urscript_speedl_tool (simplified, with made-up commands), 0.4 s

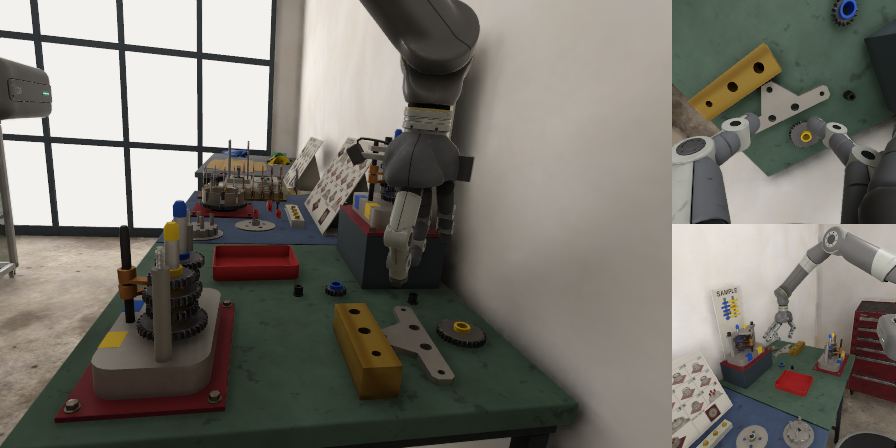R 115 179 529, 0 100 2, 42 -2 91, 56, tips 0 -41 176, 30 124 157, 0 38 178, -30 125 157. Base. Camera 300, 2 25 97, 100 -8 0

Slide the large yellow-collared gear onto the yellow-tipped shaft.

speedl(in_tool([-0.155, 0.095, 0.085, 0.00, 0.02, -0.68]), a=5)
rq_move(161)
set_thumb([0.000, 0.000, 0.000])
set_index([0.000, 0.000, 0.000])
set_middle([0.000, 0.000, 0.000])
set_ring([0.000, 0.000, 0.000])
set_base([0.000, 0.000, 0.000])
